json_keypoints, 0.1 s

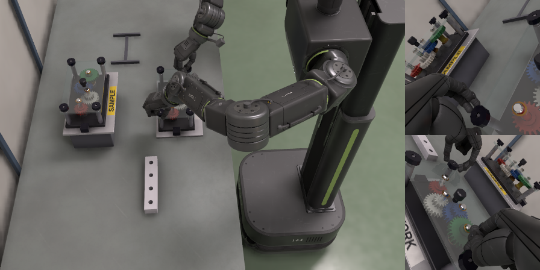R 449 -80 94, 0 1 -100, 90 43 0, 0, tips 27 61 82, 17 46 102, 5 48 103, -9 36 47, -18 35 42. L 539 105 93, 0 0 -100, -91 41 0, 24, tips 5 -25 103, 21 -61 105, 6 -62 105, -8 -34 54, -18 -33 49. Base. Camera 459 998 1173, -4 -60 -80, -100 6 0
{"right": {"points": [449.8, -80.7, 213.7, 440.2, -84.3, 93.7, 458.3, -75.8, 93.7], "thumb": [27.2, 61.4, 82.4], "index": [16.6, 45.7, 102.5], "middle": [4.5, 47.5, 103.1], "ring": [-8.8, 35.7, 46.8], "little": [-18.4, 35.3, 42.3]}, "left": {"points": [539.1, 105.1, 213.4, 518.5, 113.7, 93.5, 558.5, 95.9, 93.3], "thumb": [4.8, -25.2, 102.6], "index": [20.6, -61.1, 105.4], "middle": [5.9, -62.1, 105.5], "ring": [-8.5, -33.9, 54.3], "little": [-17.8, -33.4, 48.8]}, "base": [0.0, 0.0, 0.000]}

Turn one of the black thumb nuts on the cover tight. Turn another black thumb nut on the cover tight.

{"right": {"points": [444.3, -84.4, 215.4, 434.4, -87.7, 95.4, 452.9, -79.9, 95.3], "thumb": [18.0, 60.2, 89.4], "index": [16.0, 27.4, 93.8], "middle": [3.5, 28.9, 92.3], "ring": [-9.0, 35.9, 46.6], "little": [-18.1, 35.3, 42.2]}, "left": {"points": [535.9, 102.5, 214.4, 508.1, 115.1, 94.5, 563.0, 89.3, 94.4], "thumb": [14.5, -11.0, 104.5], "index": [19.6, -62.3, 105.4], "middle": [5.3, -62.7, 105.4], "ring": [-8.5, -34.0, 54.7], "little": [-17.7, -33.1, 49.5]}, "base": [0.0, -0.3, -0.001]}
